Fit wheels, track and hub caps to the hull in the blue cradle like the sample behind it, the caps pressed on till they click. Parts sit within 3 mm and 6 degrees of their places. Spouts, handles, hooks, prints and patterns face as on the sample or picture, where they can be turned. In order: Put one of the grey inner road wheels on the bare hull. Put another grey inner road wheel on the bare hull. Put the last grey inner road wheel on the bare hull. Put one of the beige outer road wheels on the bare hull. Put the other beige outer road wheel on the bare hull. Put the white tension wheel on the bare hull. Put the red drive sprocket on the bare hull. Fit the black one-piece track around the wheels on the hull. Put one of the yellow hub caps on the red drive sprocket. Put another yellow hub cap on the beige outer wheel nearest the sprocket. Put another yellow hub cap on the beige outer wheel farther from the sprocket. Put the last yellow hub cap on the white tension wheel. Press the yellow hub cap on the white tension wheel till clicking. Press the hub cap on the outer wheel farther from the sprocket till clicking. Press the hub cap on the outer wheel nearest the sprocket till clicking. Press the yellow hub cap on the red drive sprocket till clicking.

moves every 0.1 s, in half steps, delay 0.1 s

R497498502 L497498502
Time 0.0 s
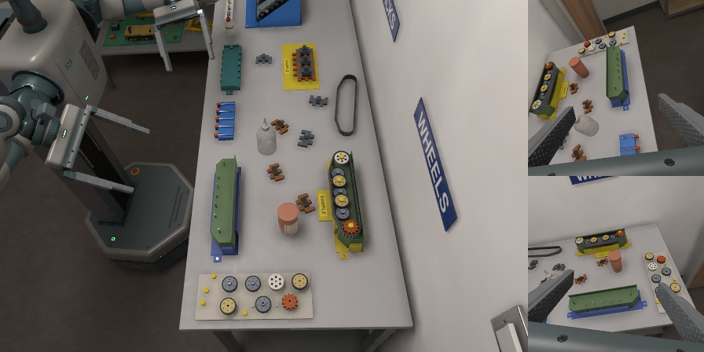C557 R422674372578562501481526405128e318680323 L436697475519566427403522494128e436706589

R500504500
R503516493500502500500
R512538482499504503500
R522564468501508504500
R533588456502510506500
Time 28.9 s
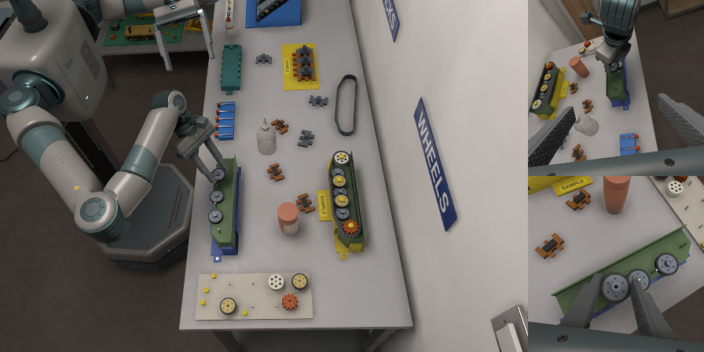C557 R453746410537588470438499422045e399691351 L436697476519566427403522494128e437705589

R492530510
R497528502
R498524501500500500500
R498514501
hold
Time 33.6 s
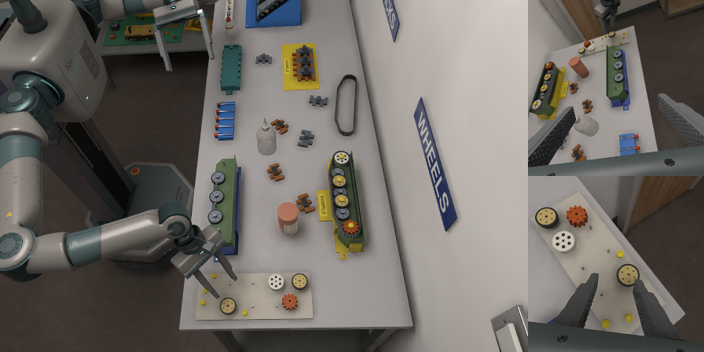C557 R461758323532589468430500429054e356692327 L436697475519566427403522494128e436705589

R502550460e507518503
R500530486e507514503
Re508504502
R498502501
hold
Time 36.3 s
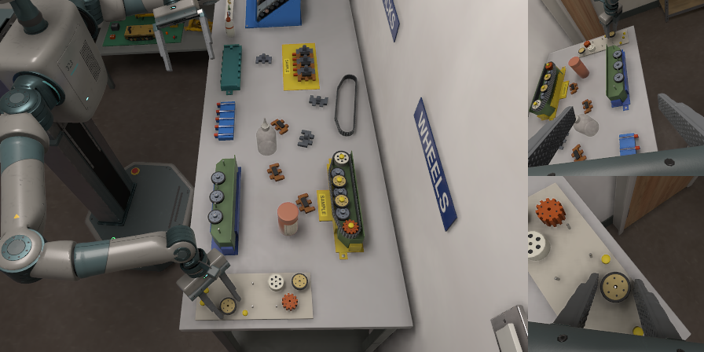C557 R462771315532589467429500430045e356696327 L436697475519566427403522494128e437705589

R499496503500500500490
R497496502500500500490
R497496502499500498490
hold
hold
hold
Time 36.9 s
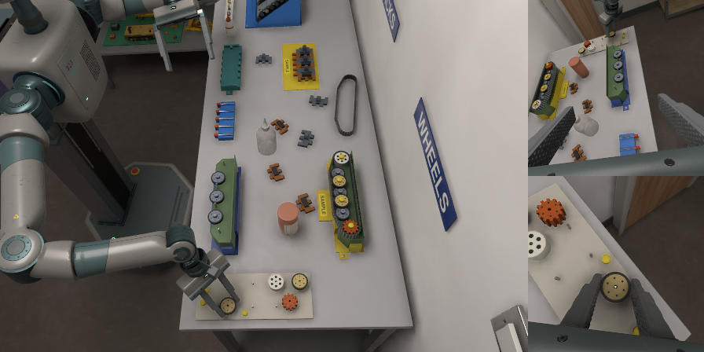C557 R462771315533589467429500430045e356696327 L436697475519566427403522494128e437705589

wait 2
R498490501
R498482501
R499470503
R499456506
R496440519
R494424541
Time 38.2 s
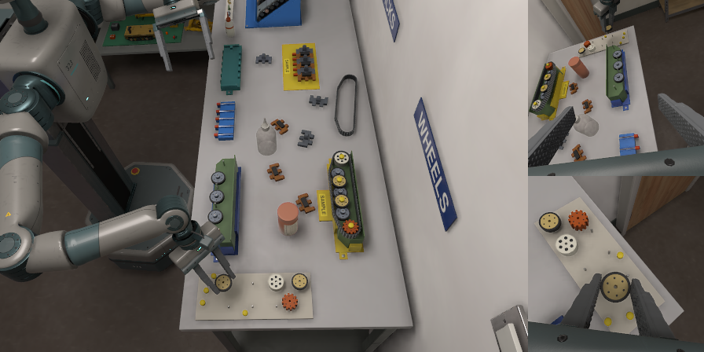C557 R460750330533588467429500430045e357691327 L436697475519566427403522494128e437705589

R484450627501500502500
R482466630
R481478633
R481488633
R482494635
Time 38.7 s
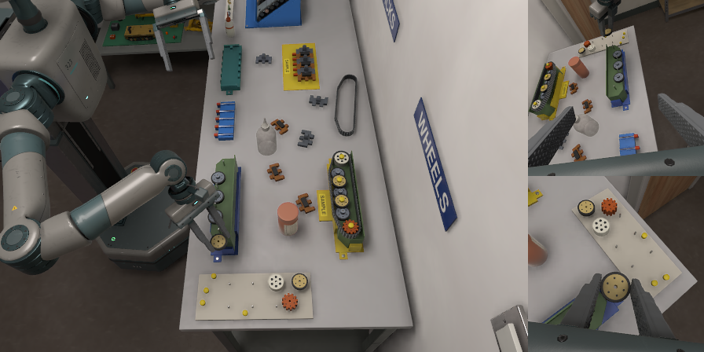C557 R457743353533588467429500430045e364688329 L436697475519566427403522494128e436705589

R482500635
R481502636e586492546
R481502636
R482500635
R482502628
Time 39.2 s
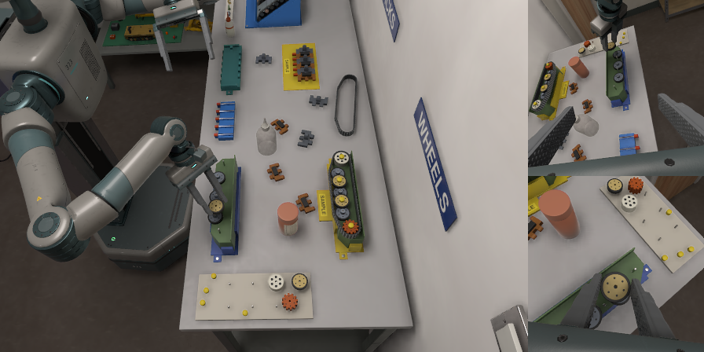C557 R454743381533589467429500430045e379687337 L436697475519566427403522494128e437705589

R483506615
R488514585
R491520554
R493520526
R495516511
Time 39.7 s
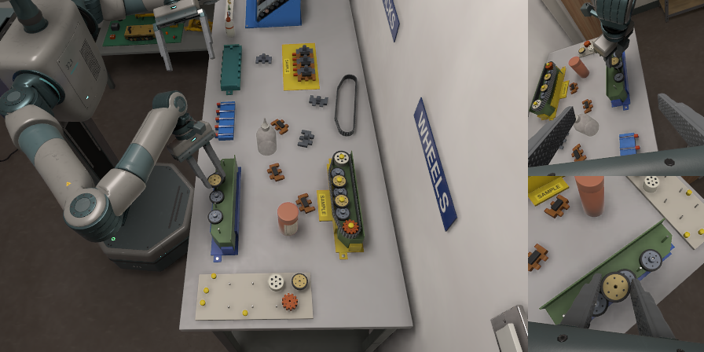C557 R451745402532589467428500430045e394688347 L436697476519566427403522494128e437705589

R498514504
R498514501
hold
hold
hold
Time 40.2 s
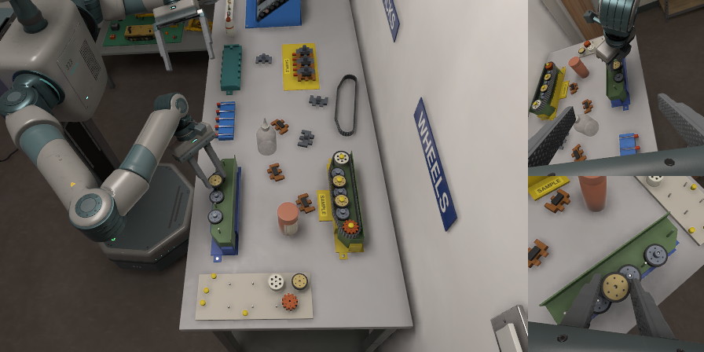C557 R451748403532589467429500430045e395690348 L436697475519566427403522494128e437705589

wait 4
R497498499
hold
hold
R497508499
R497518499
R498526501
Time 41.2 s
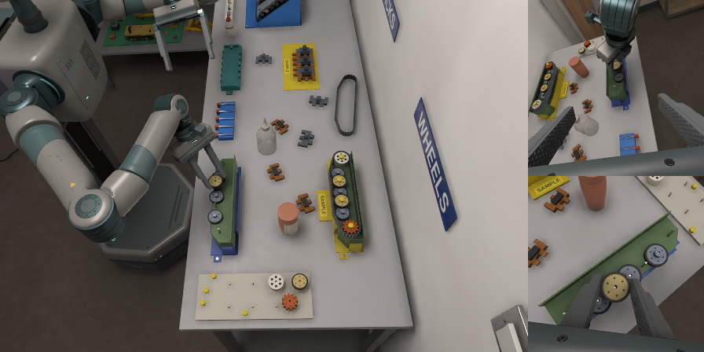C557 R451749403533589467429500430045e395691347 L436697476519566427403522494128e437705589

R498530501
R497524502e502510503
R498516501e504504502
R497506502
R497504502500500500510
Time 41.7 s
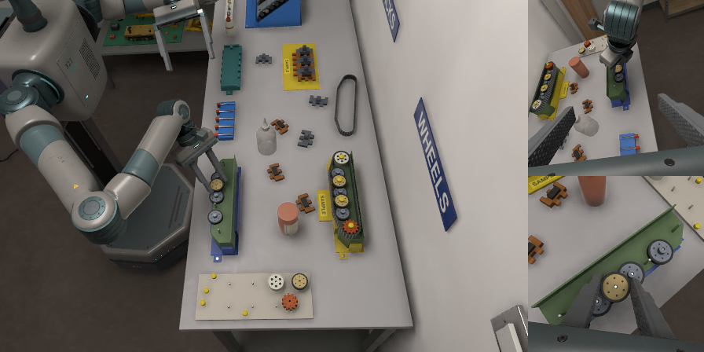C557 R451754403532589467429500430045e395693348 L436696475519566427403522494128e436705589

R498500501500500500509
hold
hold
hold
hold
R498492501
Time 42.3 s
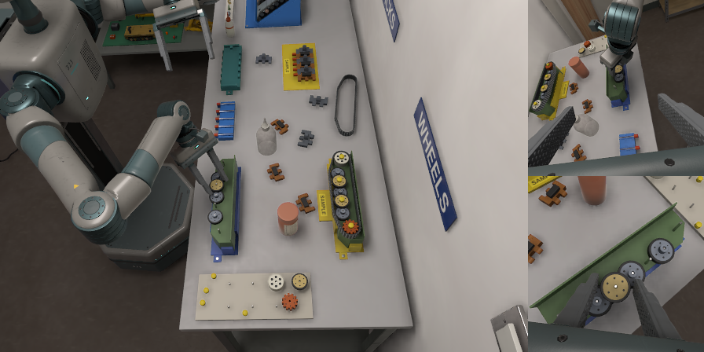C557 R451755403532589467428500430054e395693348 L436697475519566427403522494128e437705589

R498484501
R498470501
R499460498500498500500
R514452481500494500500
R534452460500488500500
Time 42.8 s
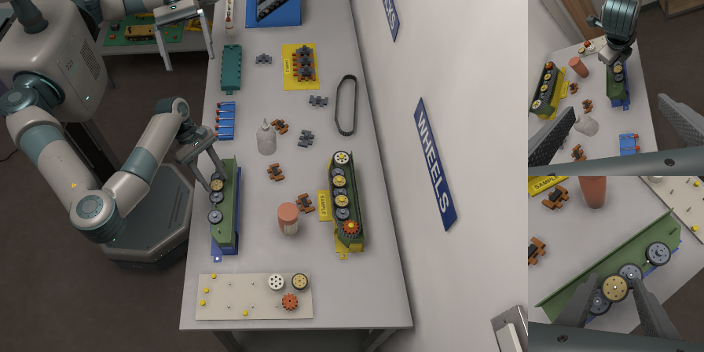C557 R452749402533589468429500429054e394690347 L436697475519566427403522494128e437705589

R556462433500478500500
R573476412499472498500
R583490401499468498500e445494462
R588500397499466498500
R588510397499466498500
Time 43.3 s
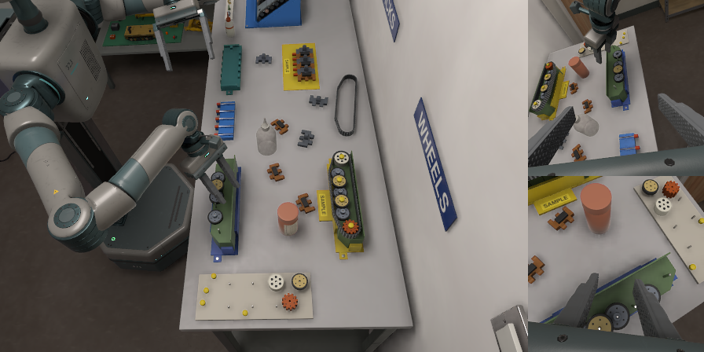C557 R464745388537589473441500419054e386688341 L436697475519566427403522494128e437705589

R588518397499466498500
R586526399501468497500
R586530399501468497500
R584534400499468496500
R584534400498468497500
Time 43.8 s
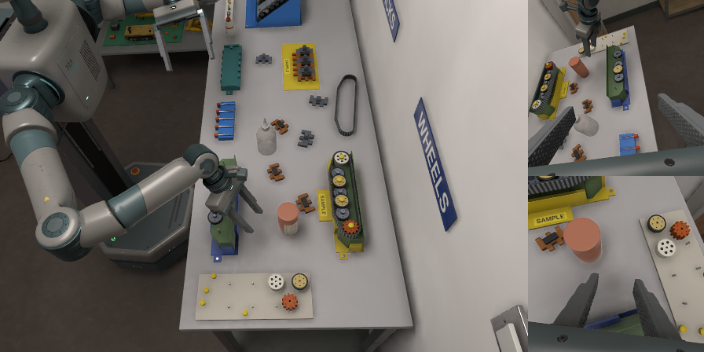C557 R484750365542589484464500407054e380691337 L436697475519566427403522494128e437705589

R584534400498468497500
R585534401499468498500
R585536401501468497500e547518531
R582538404501468497500
R575536411498470497500
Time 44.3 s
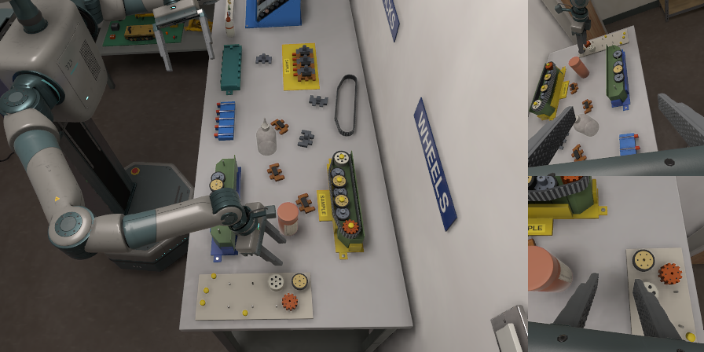C557 R502758344545589495486501401054e386695341 L436697475519566427403522494128e437705589

R567536421498474497500
R550536445498480497500
R531536467
R513526487
hold
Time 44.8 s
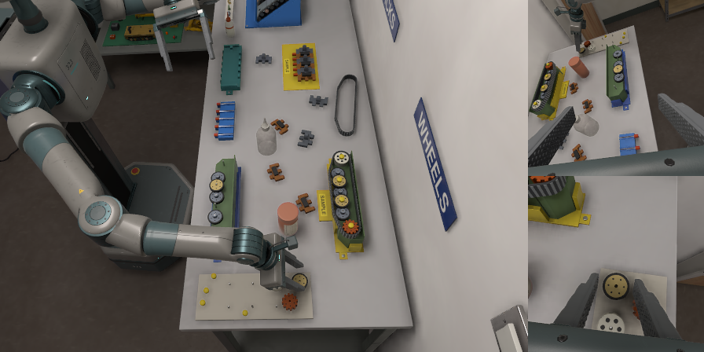C557 R512765332547588500499501400054e396699348 L436697475519566427403522494128e436705589

R500502500
hold
hold
R498498504
R498502504
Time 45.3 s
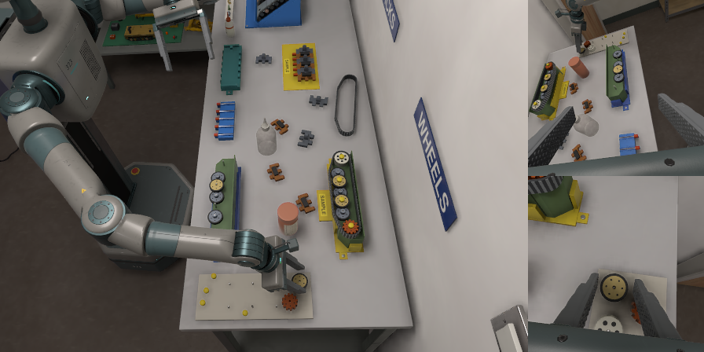C557 R512766332547588500499500400054e397700350 L436697475519566427403522494128e436705589

R498514504
R498524504
R499524506
R498516504
hold
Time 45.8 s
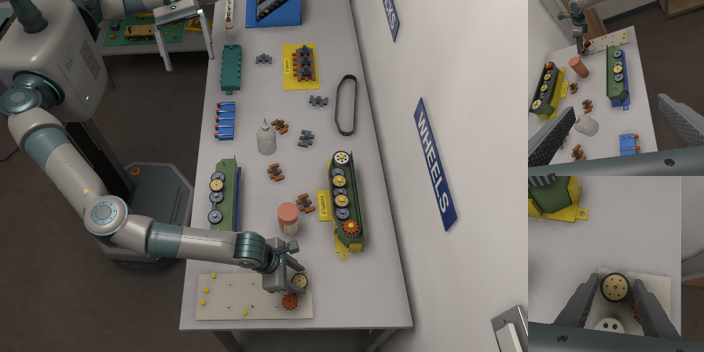C557 R512771332547588500499500400054e397702350 L436697475519566427403522494128e436705589

hold
R497496502500498500460
R497496502498498501460
R498496504498500501460
R498496504500500500490
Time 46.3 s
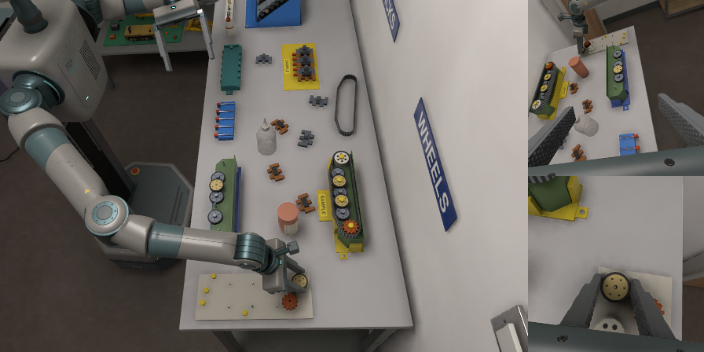C557 R512771332547588500500500400045e397702351 L436697475519566427403522494128e437705589

R497496502500500500490
R497496502500500500490
hold
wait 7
R496488505
R496482505
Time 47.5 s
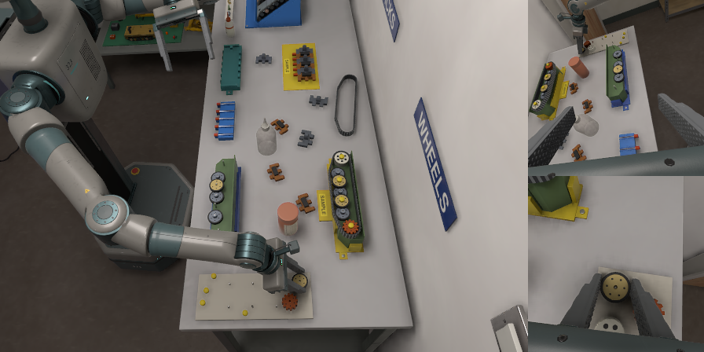C557 R512771332547589500500500400045e398702351 L436697475519566427403522494128e436705589

R497468502
R494458506
R481444518500492500500
R461438536500482500500
R438438559500468500500
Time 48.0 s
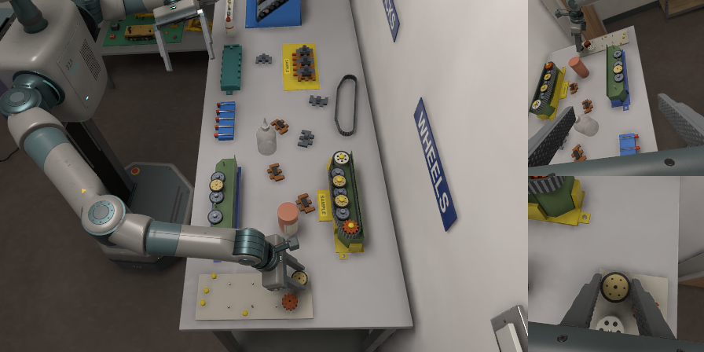C557 R512765333547589500501500400045e396699349 L436697475519566427403522494128e436705589

R419442576502460499500
R405448588502454499500
R400450594503450501500
R398452595501448502500
R399452597501448502500
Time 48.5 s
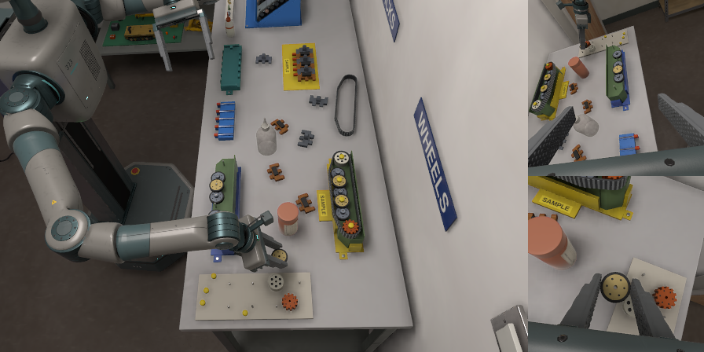C557 R495753349545588513530499405045e377695335 L435697475519566427403522494128e436705589

R395452598501450502500
R393454599501452502500
R390460598501452502500e448486477
R393468596501450502500e453486481
R398478593502448503500
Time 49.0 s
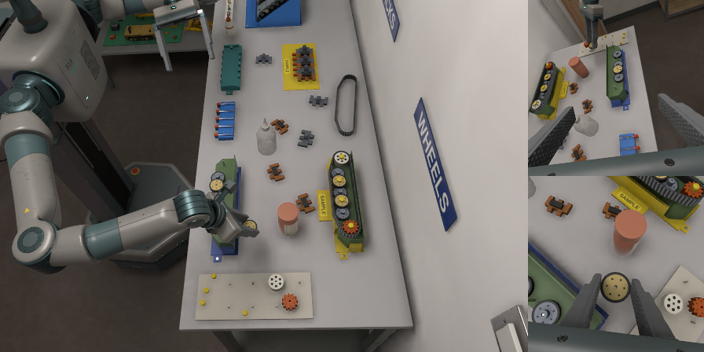C557 R476745366539588526557499418045e366693330 L436697475519566427403522494128e436705589

R402488588502450503500
R406498585501452502500
R411508579501456502500
R430514561503466501500
R455520540503478501500
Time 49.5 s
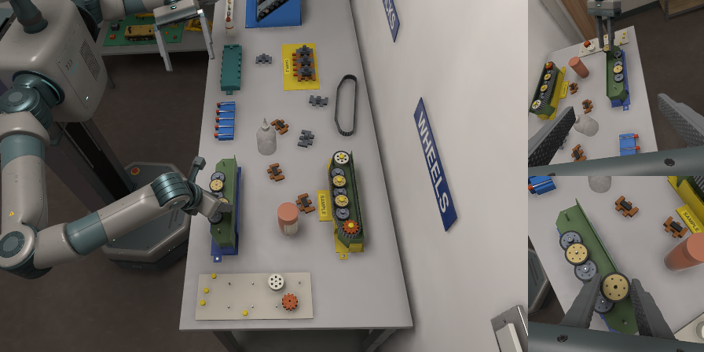C557 R456743383528589537581499442045e358692327 L436697475519566427403522494128e436705589

R477520520
R491516511
R496514505
R498512504
R497510502
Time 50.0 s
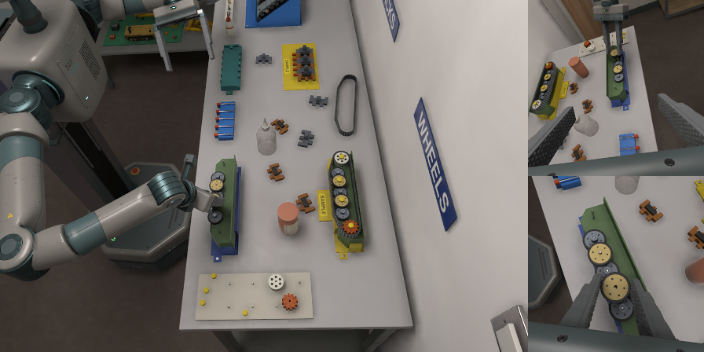C557 R451748388523588541587500450045e357693327 L436697475519566427403522494128e436705589

hold
hold
hold
hold
hold
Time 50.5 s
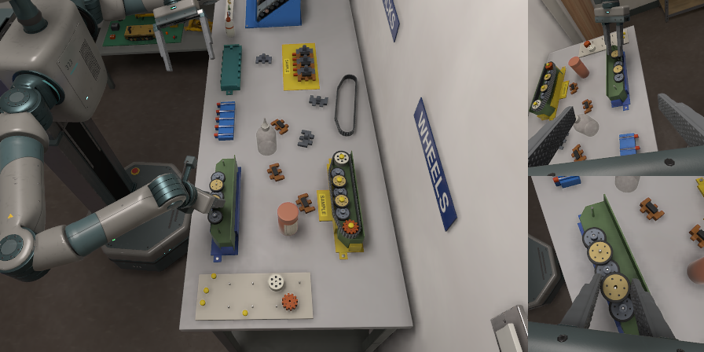C557 R451749388524588541586500450045e356694327 L436697475519566427403522494128e436705589

R498506504
R498514504
R498524504
R497528502
R498524501
R498516501
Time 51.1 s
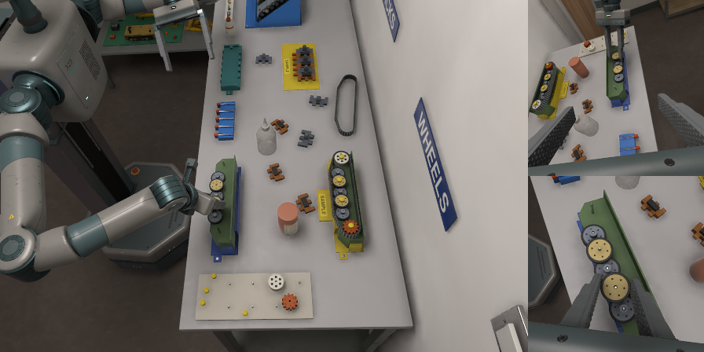C557 R451753388524588541586500450045e356695327 L436697475519566427403522494128e436705589

hold
R498502504498500501510
R498500504498500501509
hold
hold
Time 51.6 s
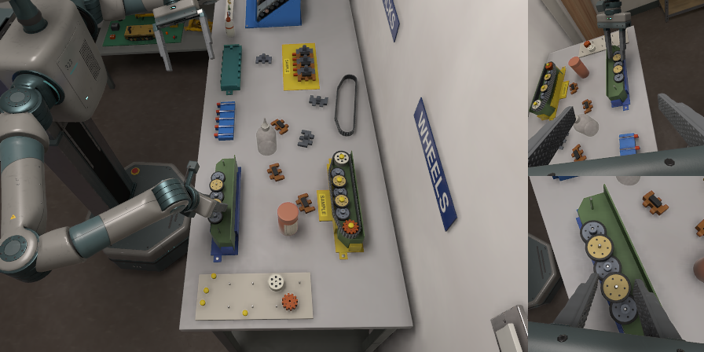C557 R451755388523588541587501450054e357696327 L436697475519566427403522494128e436705589

R498496501
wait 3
R498498501
hold
hold
R498492501
R498484501
R499470503
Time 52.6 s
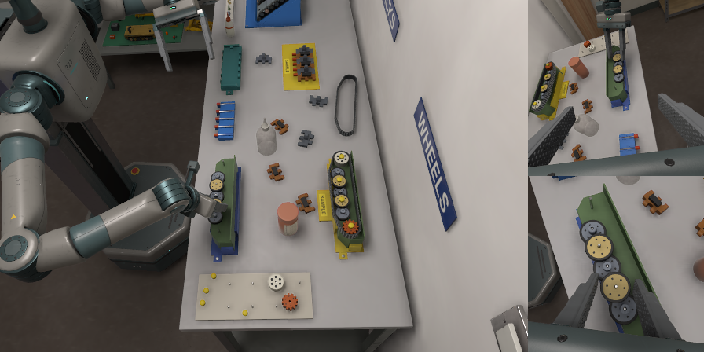C557 R451754388523589540586501450054e357695327 L436697475519566427403522494128e436705589

R502458499
R515452483499506498500
R532452462500514500500
R555462434500526500500
R573476412500534500500e527488508
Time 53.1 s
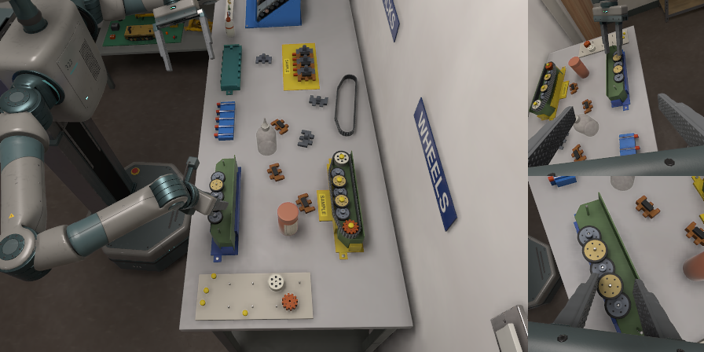C557 R453747385524589540585500447054e357694327 L436697475519566427403522494128e436705589

R583490398499538498500
R585502394499540498500
R585512394499542498500
R584524392499542498500
R583536394499542498500
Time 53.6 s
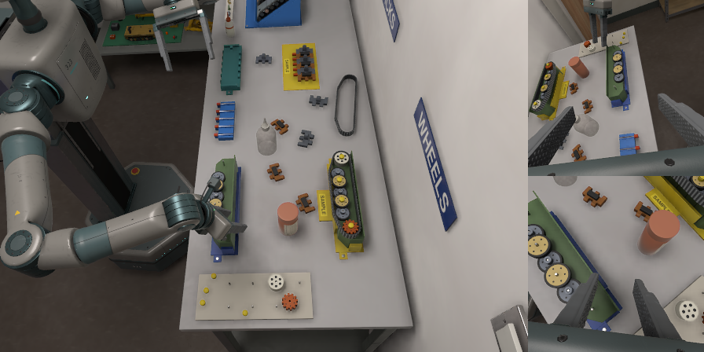C557 R469745366533588533569501428054e363692329 L436697475519566427403522494128e436705589

R581546395499542498500
R579554399497540499500
R577560403497540499500
R571564411497538499500
R560562421497534499500
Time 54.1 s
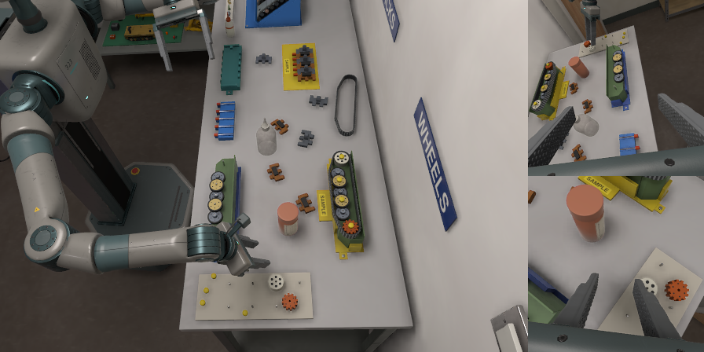C557 R486755344541588522546501411054e373696333 L436697475519566427403522494128e436705589

R542556445497524499500
R524544467498514497500
R510526486
R502512496
hold
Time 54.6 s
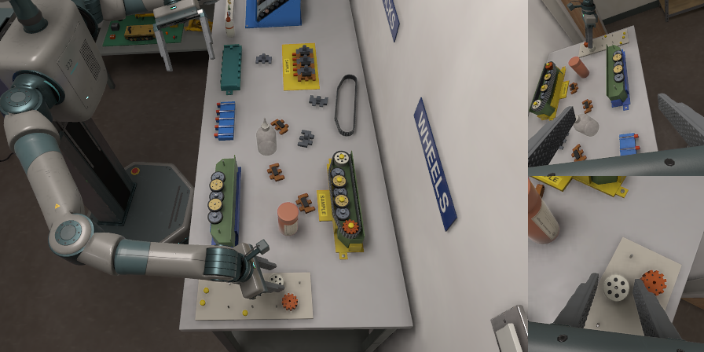C557 R495766333544588515531501405054e381701338 L436697475519566427403522494128e436705589

hold
hold
hold
R497512502498502501500
R499524503499502503500
R499526503
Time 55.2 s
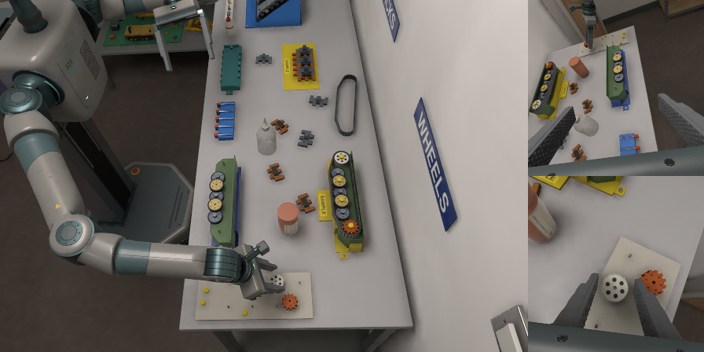C557 R495767333545588514531500405054e381702338 L436697475519566427403522494128e436705589

R499518503
hold
hold
hold
R497496502499500498460
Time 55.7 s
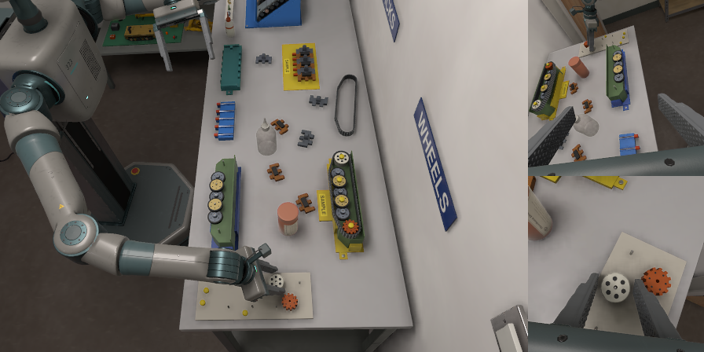C557 R496771333544589514530500405054e382703339 L436697475519566427403522494128e436705589

R497498502500500500460
R497498502500500500460
R498498501500500500490
R499498503500500500490
R499498503500500500490
hold
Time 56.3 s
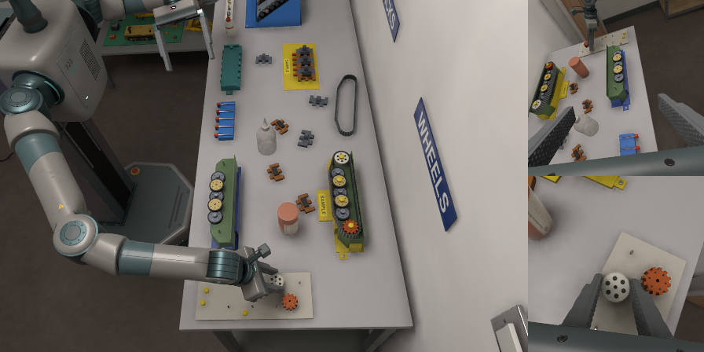C557 R496771333544589514530500405043e382703339 L436697475519566427403522494128e436705589

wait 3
R497490502
R497482502
R497468502
R496456505
R488442525e492470491
R477432552
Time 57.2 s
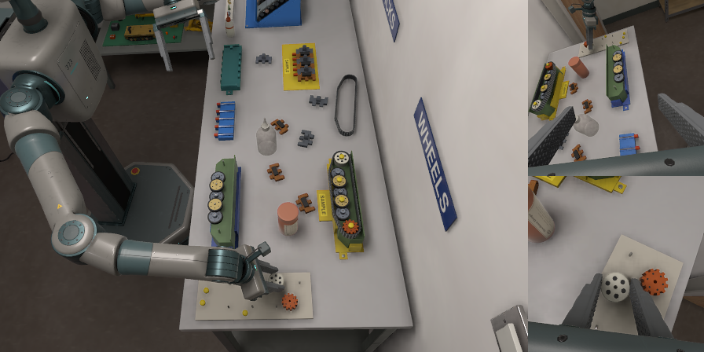C557 R495767333544589514530500405043e381701339 L436697475519566427403522494128e436705589

R464430582
R452436607
R446440621
R444444627
R443446630
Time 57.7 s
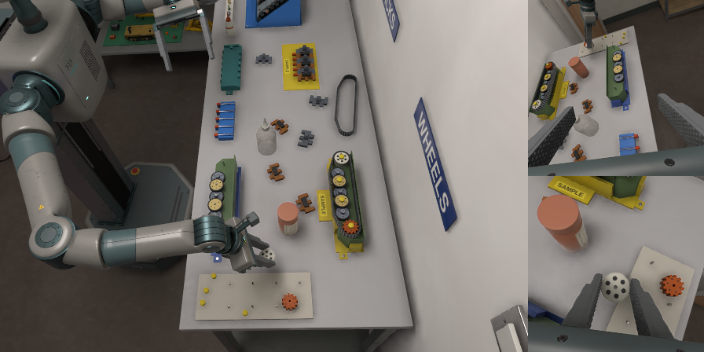C557 R489755348545588514530500405043e373695333 L436697475519566427403522494128e436705589

R442450633
R442454633
R441460634e506482501
R440470637e513484505
R440476637e521484510
